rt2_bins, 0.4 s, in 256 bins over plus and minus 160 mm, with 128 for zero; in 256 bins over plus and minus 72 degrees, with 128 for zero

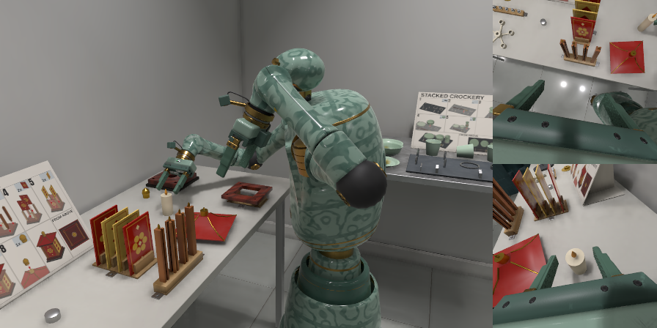R 598 -33 94, 33 75 -57, 92 -39 1, 66. L 306 375 328, 43 0 -90, -32 -93 -15, 110. Base. Camera 196 1256 649, 9 -94 -33, -100 -8 -2

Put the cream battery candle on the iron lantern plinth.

0 132 142 98 128 129 128 101 128 128 128 128 128 128 0 128 128 128
